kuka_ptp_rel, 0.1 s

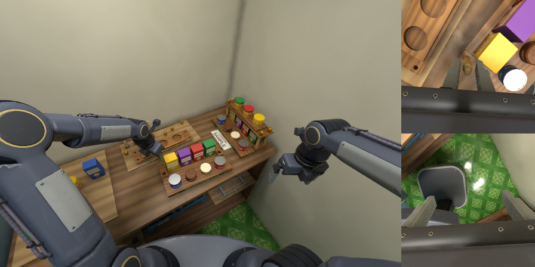R joints -22 -7 -23 120 -25 68 8, 310 -288 233, 0 0 -100, 0 -100 0, 110. L joints 2 28 3 107 -24 35 -13, 489 203 122, 22 -12 -97, -50 -87 0, 24. Torso joints 532. Base. Head 1 46. Camera 52 1 726, 69 1 -73, 1 -100 0

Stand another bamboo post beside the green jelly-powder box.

L: PTP_REL {A1 -0.23, A2 -1.17, A3 0.37, A4 -0.62, A5 0.57, A6 1.88, A7 -0.10}
